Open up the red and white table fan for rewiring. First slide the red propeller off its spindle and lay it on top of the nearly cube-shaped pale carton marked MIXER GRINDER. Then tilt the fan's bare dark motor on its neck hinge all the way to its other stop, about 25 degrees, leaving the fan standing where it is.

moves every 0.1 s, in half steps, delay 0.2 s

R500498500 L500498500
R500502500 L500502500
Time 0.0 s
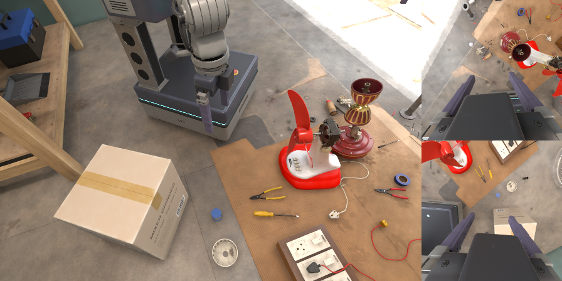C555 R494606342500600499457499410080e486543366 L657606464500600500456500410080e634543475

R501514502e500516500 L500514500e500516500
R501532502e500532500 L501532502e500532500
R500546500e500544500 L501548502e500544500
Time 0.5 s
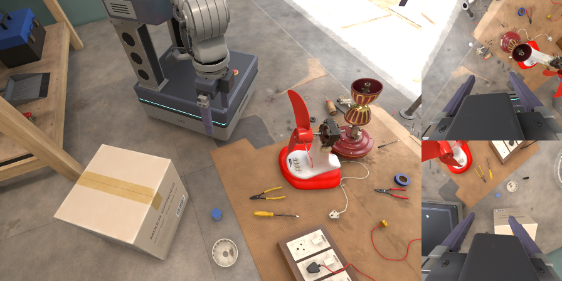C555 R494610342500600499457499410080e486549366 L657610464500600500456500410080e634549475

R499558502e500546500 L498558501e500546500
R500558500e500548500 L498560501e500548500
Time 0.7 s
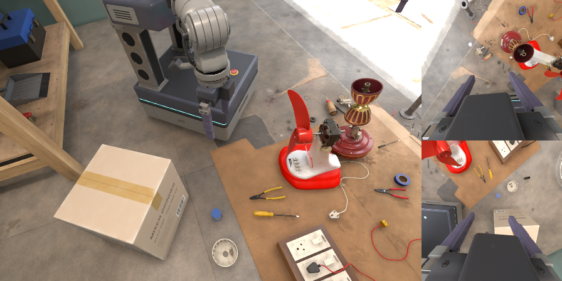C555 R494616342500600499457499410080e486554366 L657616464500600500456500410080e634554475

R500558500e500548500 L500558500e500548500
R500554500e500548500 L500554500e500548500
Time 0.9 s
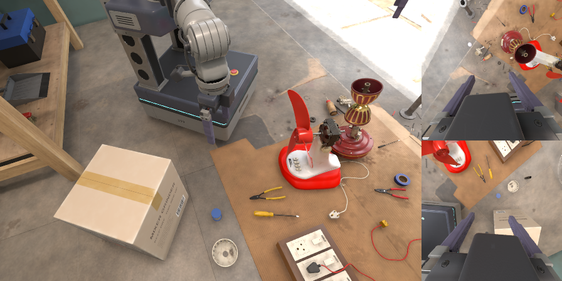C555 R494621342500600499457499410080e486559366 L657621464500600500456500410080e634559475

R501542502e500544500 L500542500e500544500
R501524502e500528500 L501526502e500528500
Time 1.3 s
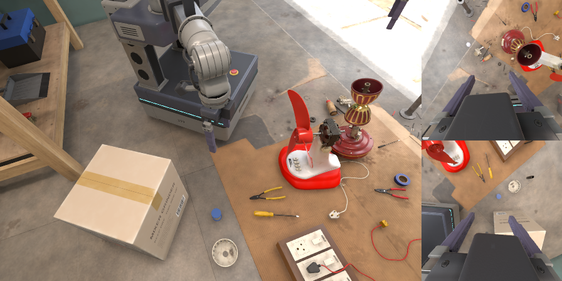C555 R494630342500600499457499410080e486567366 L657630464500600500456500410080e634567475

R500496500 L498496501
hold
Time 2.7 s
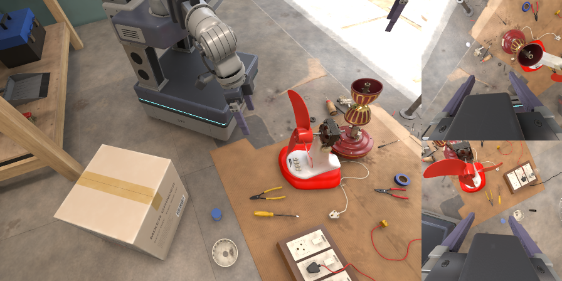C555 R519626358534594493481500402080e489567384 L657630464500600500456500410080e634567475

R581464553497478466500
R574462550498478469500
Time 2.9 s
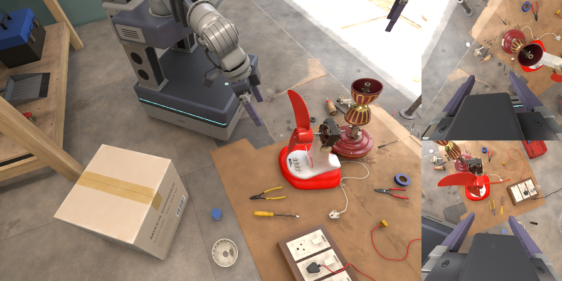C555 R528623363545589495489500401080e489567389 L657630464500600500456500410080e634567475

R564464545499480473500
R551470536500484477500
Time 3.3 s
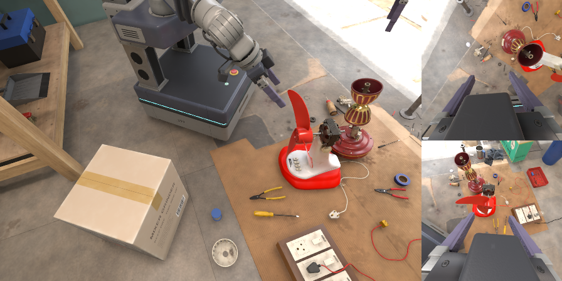C555 R542616373562578502503500400080e491567393 L657630464500600500456500410080e634567475

hold
R503496503
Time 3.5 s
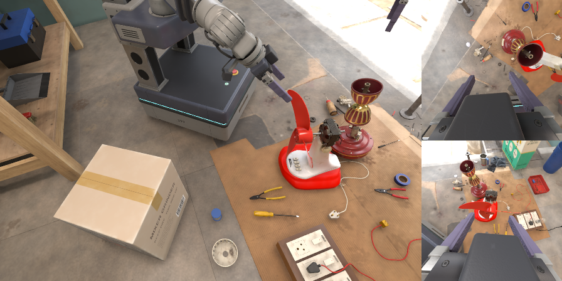C555 R544615374564577503505500400080e492567394 L657630464500600500456500410080e634567475

hold
hold
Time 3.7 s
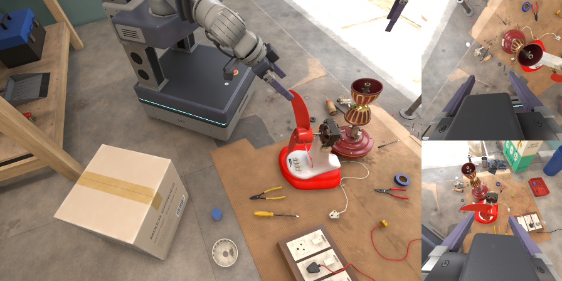C555 R544615374564576503505500400080e492567394 L657630464500600500456500410080e634567475

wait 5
R500504500e500506500 L500504500e500506500
R500514500e500516500 L500514500e500516500
R500526500e500528500 L500526500e500528500
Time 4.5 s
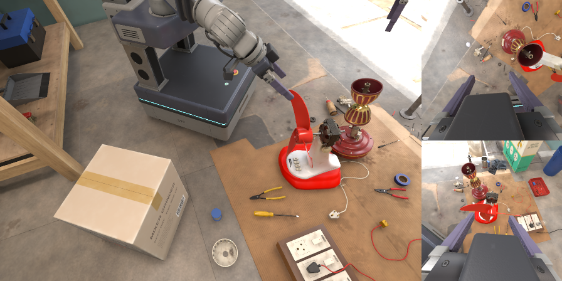C555 R544616374564576503505500400080e492567394 L657630464500600500456500410080e634567475

R498534501e500536500 L498534501e498536501
R498542501e500542500 L498542501e498542501
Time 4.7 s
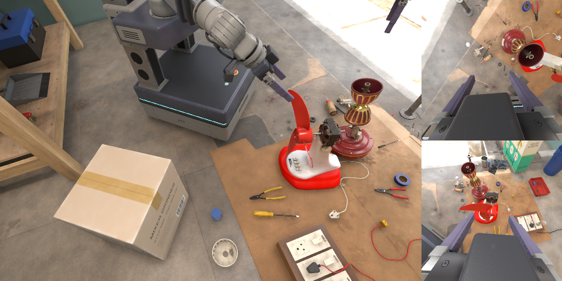C555 R544618374564576503505500400080e492570394 L657633464500600500456500410080e634570475

R501550502e504546501 L500550500e500546500
R501558502e508548500 L500558500e500548500
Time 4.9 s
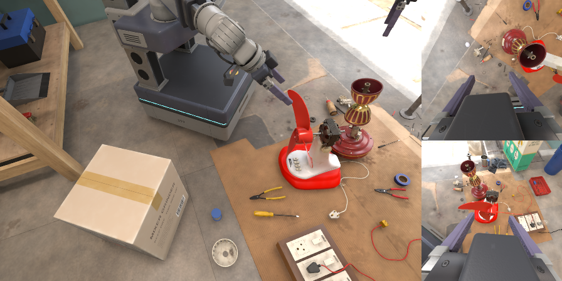C555 R544623374564577503505500400080e492574394 L656638464500600500456500410080e634574475

R500558500e506548500 L501558502e500548500
R500556500e504548499 L501558502e500548500
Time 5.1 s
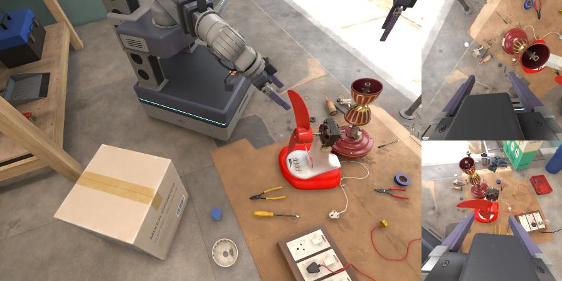C555 R544629374563577503505500400080e492579394 L657643464500600500456500410080e634579475

R500552500e502548499 L500558500e500548500
R500554500e502546499 L500560500e500546500
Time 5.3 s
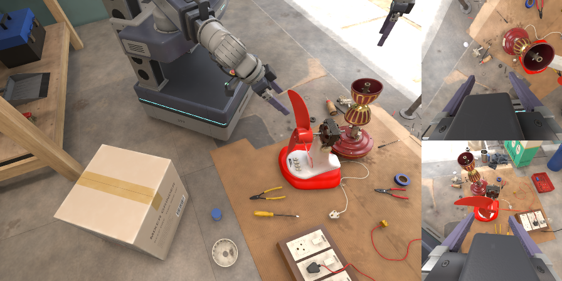C555 R544633374563578503505500400080e493584394 L657647464500600500456500410080e634584475

R498554501e500548500 L500560500e500548500
R498552501e500548500 L500560500e500548500
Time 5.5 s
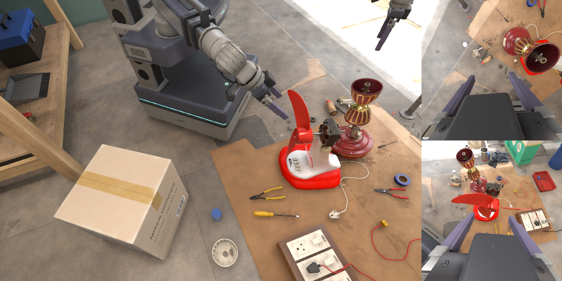C555 R544638374563578503505500400080e493589394 L657652464500600500456500410080e634589475

R500552500e500546500 L500558500e500546500
R500552500e502546499 L500558500e500546500
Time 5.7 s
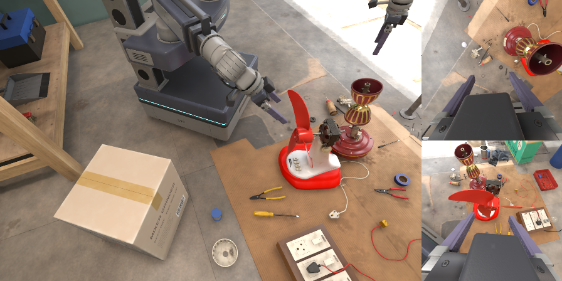C555 R544643374563578503505500400080e492594394 L657657464500600500456500410080e634594475

R501552502e502548499 L500558500e500548500
R501552502e500548500 L498558501e500548500
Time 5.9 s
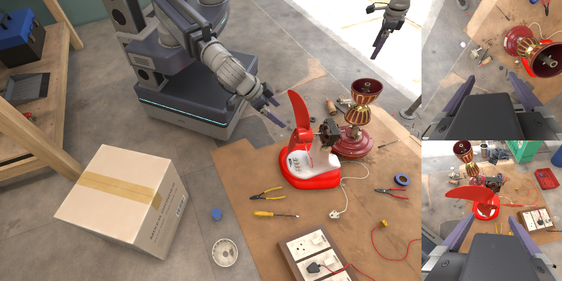C555 R544648374563578503505500400080e493599394 L657662464500600500456500410080e634599475

R500552500e500548500 L498558501e498548501
R500554500e502546499 L500560500e500546500
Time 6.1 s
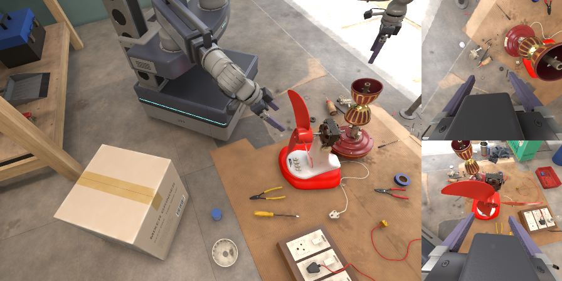C555 R544654374563578503505500400080e493604394 L657668464500600500456500410080e634604475

R500552500e500546500 L501558502e500546500
R500552500e500548500 L501558502e500548500
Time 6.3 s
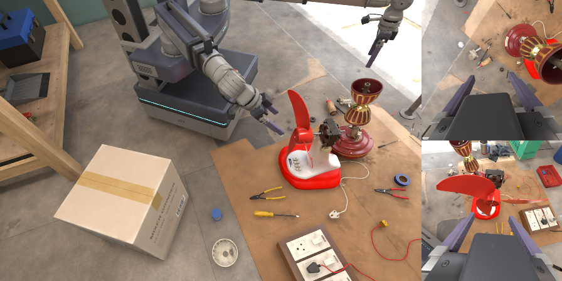C555 R544658374563578503505500400080e493609394 L657672464500600500456500410080e634609475

R498552501e500548500 L500558500e500548500
R498552501e500546500 L500558500e500546500
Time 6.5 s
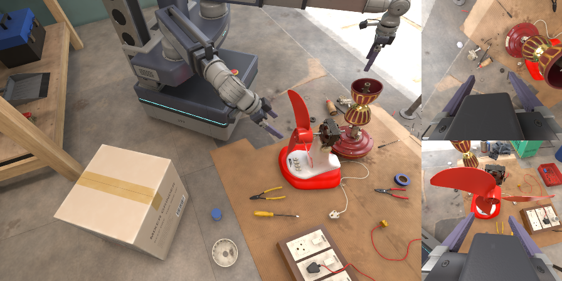C555 R544663374563578503505500400080e493614394 L657677464500600500456500410080e634614475

R500552500e500548500 L500558500e500548500
R500552500e502546499 L500558500e500546500
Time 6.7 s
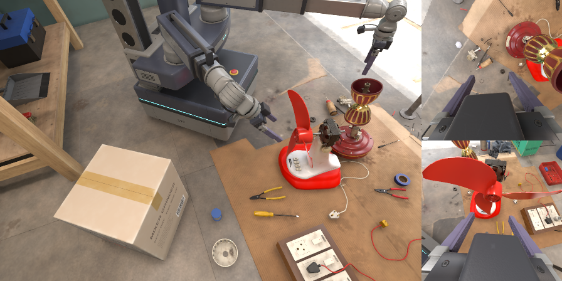C555 R544668374563578503505500400080e492619394 L657682464500600500456500410080e634619475

R500550500e500548500 L500556500e500548500
R500544500e496548501 L500550500e500548500
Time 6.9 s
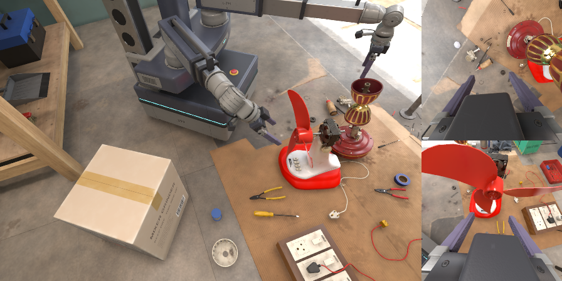C555 R544673374563578503505500400080e492624394 L657687464500600500456500410080e634624475

R500534500e496540501 L500538500e500540500
R500522500e498526501 L500524500e500526500
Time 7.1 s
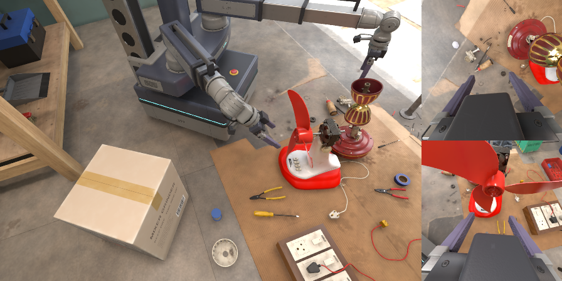C555 R544678374564577503505500400080e492629394 L657692464500600500456500410080e634629475

R501510502e500512500 L500510500e500512500
hold
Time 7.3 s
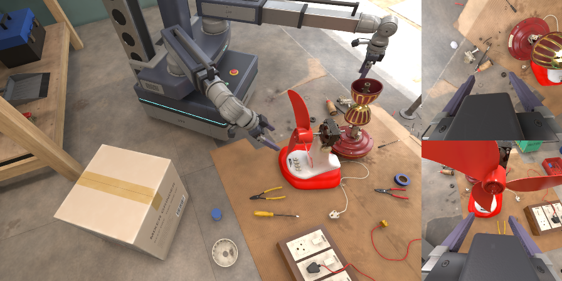C555 R544681374564576503505500400080e492632394 L657695464500600500456500410080e634632475

hold
hold
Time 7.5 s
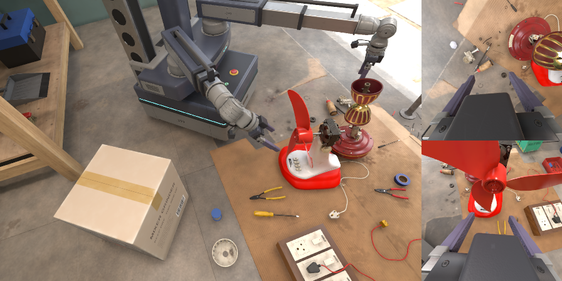C555 R544681374564576503505500400080e492633394 L657696464500600500456500410080e634633475

R508498500
R521498501
R538498502
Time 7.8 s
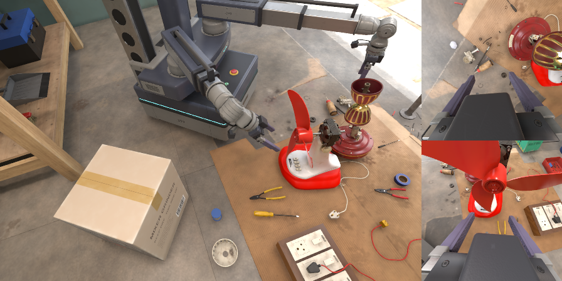C555 R544681374564576503505500400080e492633394 L657696464500600500456500410080e634633475

R551498505500502500500
R560498507
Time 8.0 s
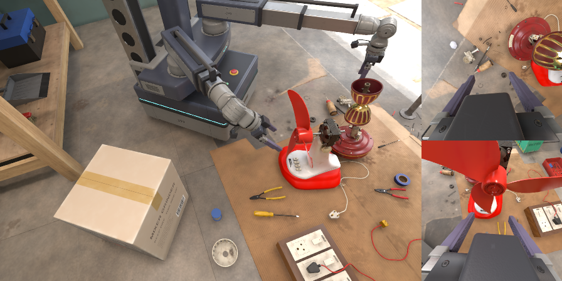C555 R548681374564576503505500400080e495633394 L657696464500600500456500410080e634633475

R559496505
R552496502
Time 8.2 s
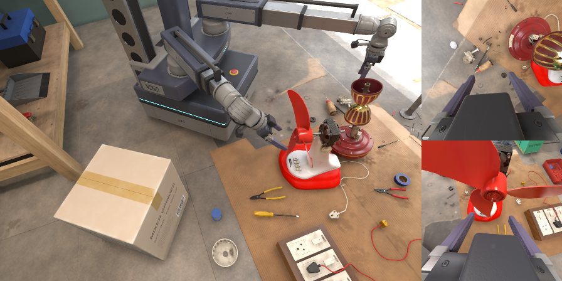C555 R555681375564577503504500400080e500633394 L657696464500600500456500410080e634633475

R544496502
R536496503
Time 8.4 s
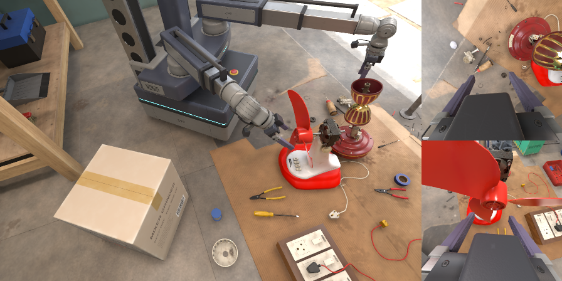C555 R560681375564576503504500400080e505633394 L657696464500600500456500410080e634633475

R527496501
R521498501
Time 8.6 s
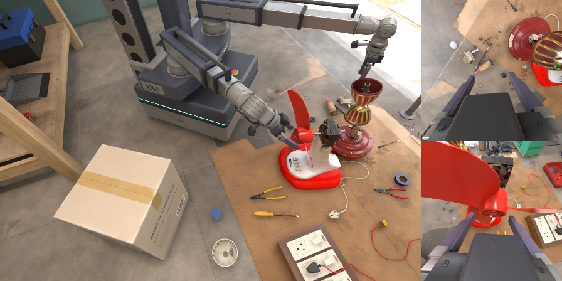C555 R564681376565576503504500400080e508633394 L657696464500600500456500410080e634633475

R515498500
hold
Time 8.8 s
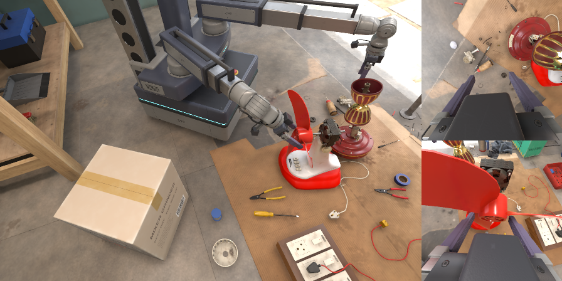C555 R566681376564576503504500400080e510633393 L657696464500600500456500410080e634633475

hold
R500496500500500500460
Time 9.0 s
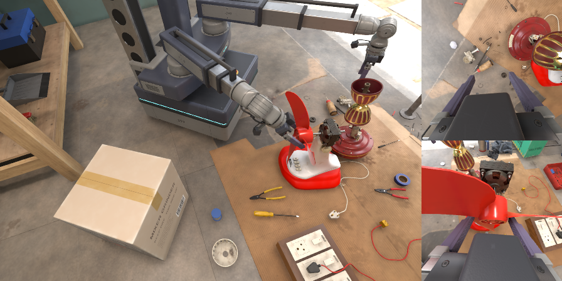C555 R566681376564576503504500400080e511633393 L657696464500600500456500410080e634633475

R500496500500500500460
R500496500500500500460
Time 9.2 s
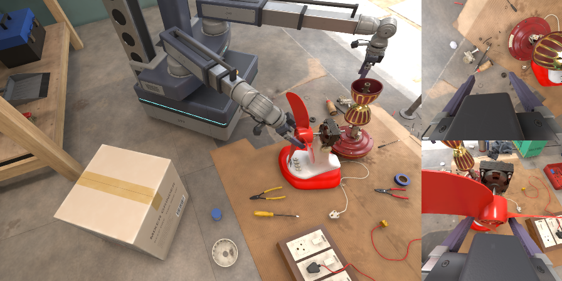C555 R566681376565576503504500400080e511633393 L657696464500600500456500410080e634633475

R498498501
R498498501500500500460
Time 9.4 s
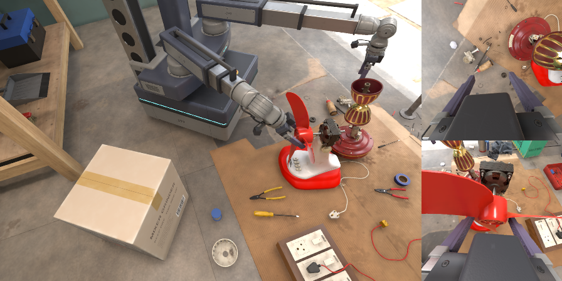C555 R566681376565576503504500400077e511633393 L657696464500600500456500410080e634633475

R500498500500500500460
R501498502500500500490
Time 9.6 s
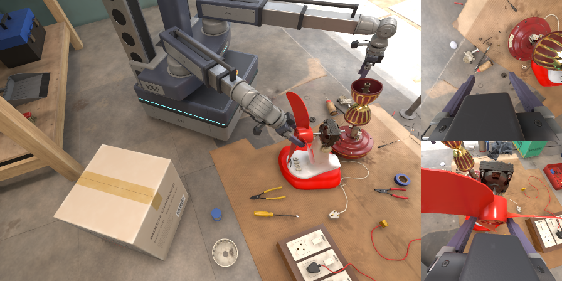C555 R566681376565576503504500400063e511633393 L657696464500600500456500410080e634633475

R501498502500500500490
R501498502500500500490
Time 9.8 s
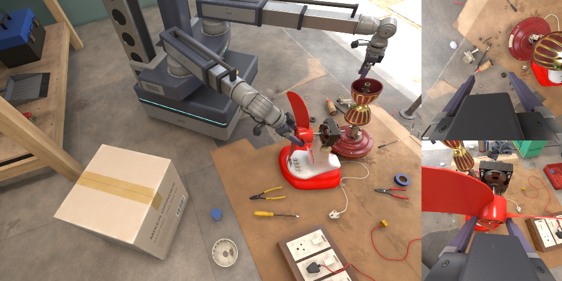C555 R566681376565576503504500400062e511633393 L657696464500600500456500410080e634633475

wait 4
R490498501
R482498501
R473498501
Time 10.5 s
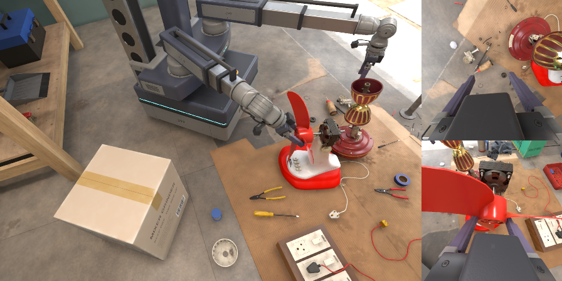C555 R566681376565576503504500400062e510633393 L657696464500600500456500410080e634633475

R467498501
R459498501
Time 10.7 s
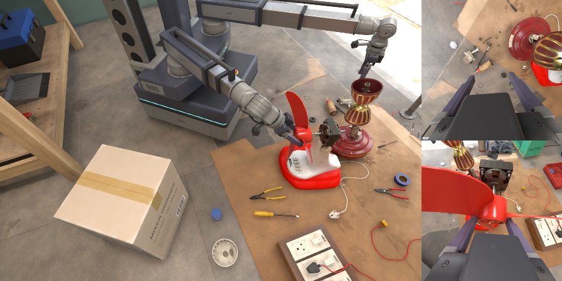C555 R564681376565576503504500400062e508633394 L657696464500600500456500410080e634633475

R452498499
R450498499
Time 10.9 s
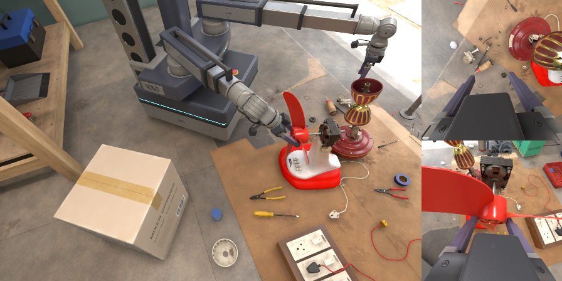C555 R560681375565576503504500400062e505633394 L657696464500600500456500410080e634633475

R454496498
R465498499
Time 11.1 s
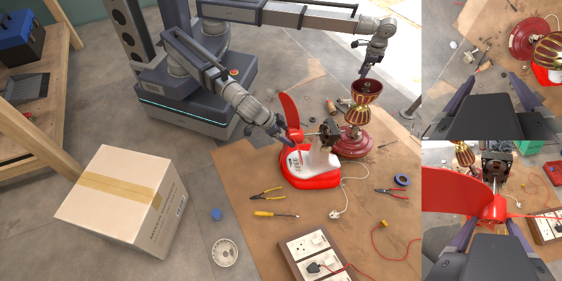C555 R555681375565576503504500400062e500633394 L657696464500600500456500410080e634633475

R477498500
R489498499
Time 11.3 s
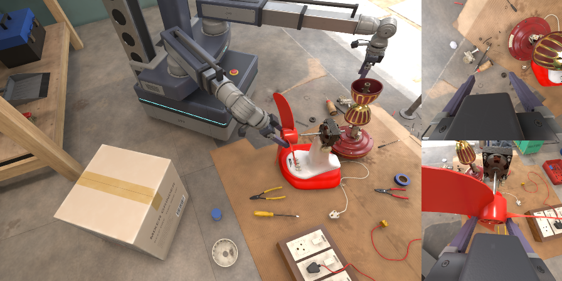C555 R550681375565576503504500400062e497633394 L657696464500600500456500410080e634633475

hold
hold
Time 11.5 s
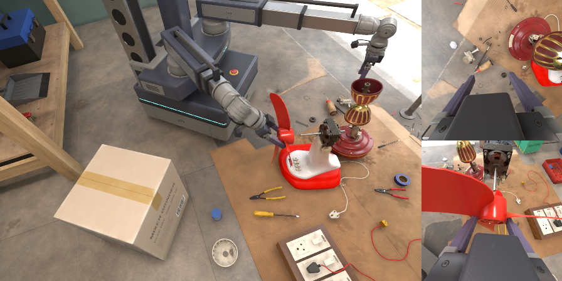C555 R549681375565576503504500400062e496633395 L657696464500600500456500410080e634633475

hold
R499496502
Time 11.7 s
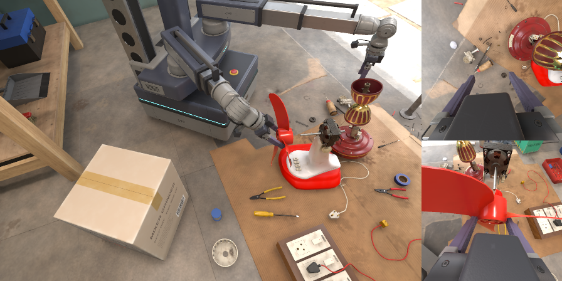C555 R549681375564576503504500400062e496633394 L657696464500600500456500410080e634633475

R499486502e499488502 L501486502e500488500
R500470500e500472500 L501470502e500472500
R500456500e500458500 L500456500e500458500
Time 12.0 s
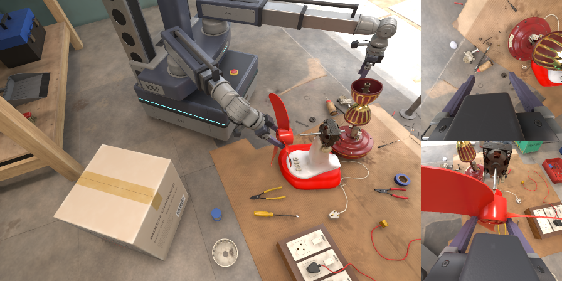C555 R549681375565576503504500400062e496632395 L657695464500600500456500410080e634632475

R500454500e500456500 L498454501e500456500
R500462500e498464501 L498462501e498464501
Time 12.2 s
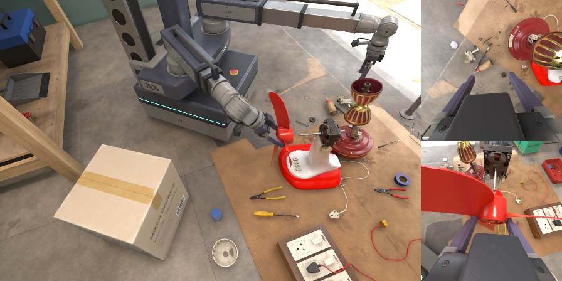C555 R549677375564576503504500400062e496628394 L657692464500600500456500410080e634628475

R500478500 L500480500
hold
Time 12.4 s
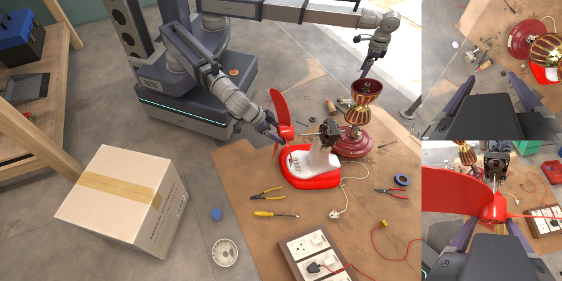C555 R549672375564576503504500400062e496624394 L656687464500600500456500410080e634624475

hold
hold
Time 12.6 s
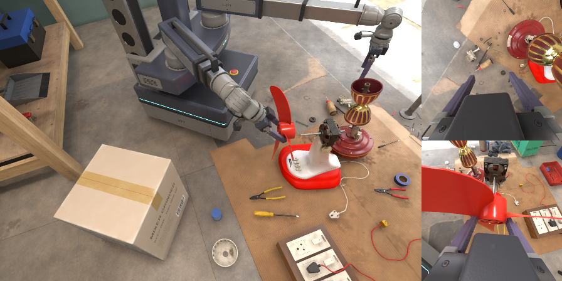C555 R549671375564576503504500400062e496623394 L657686464500600500456500410080e634623475

hold
R491504496499498504500
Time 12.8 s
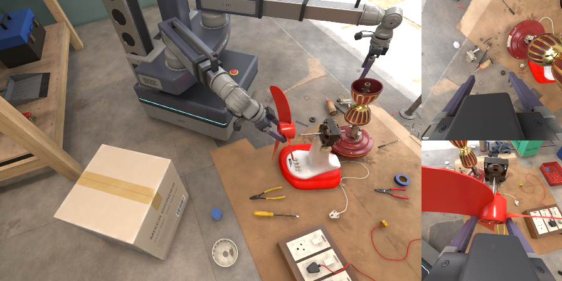C555 R549672375565576503504500400062e496624394 L657686464500600500456500410080e634624475

R481512493499496511500
R472522487499494519500
R462530483499494525500
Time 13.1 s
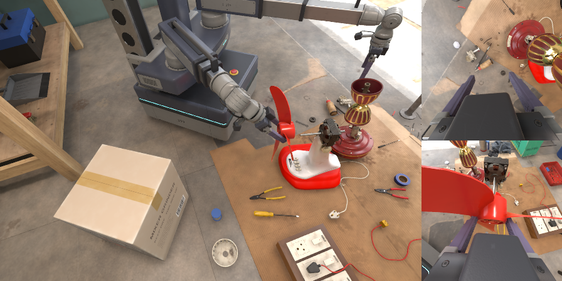C555 R548672375563578503505500400062e496624394 L657686464500600500456500410080e634624475

R454536477498492532500
R449536474497490536500
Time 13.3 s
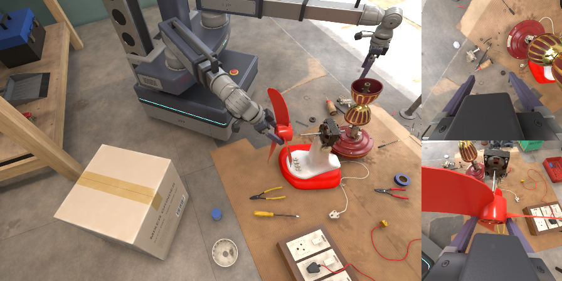C555 R545675373557582504507500400062e497624391 L657686464500600500456500410080e634624475

R450534470496490538500
R450530470494490539500
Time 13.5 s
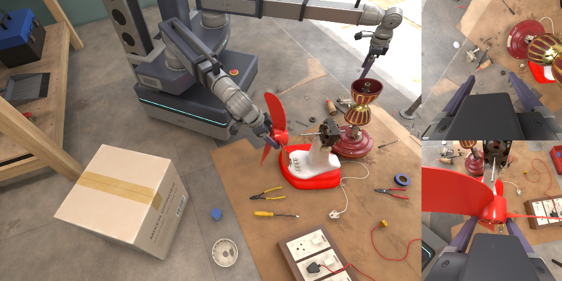C555 R539680370544590505511500401062e499624388 L657686464500600500456500410080e634624475

R452524468495492541500
R452518468494492539500
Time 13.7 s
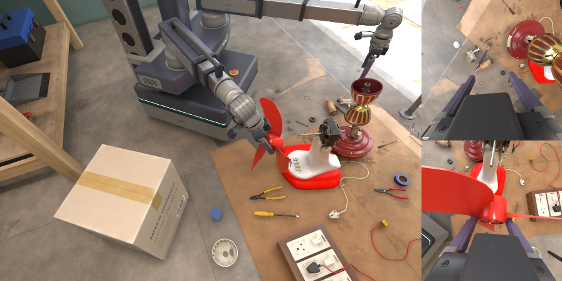C555 R535682367535594505513500401062e501624385 L657686464500600500456500410080e634624475

R454512467492492539500
R454506467492492539500
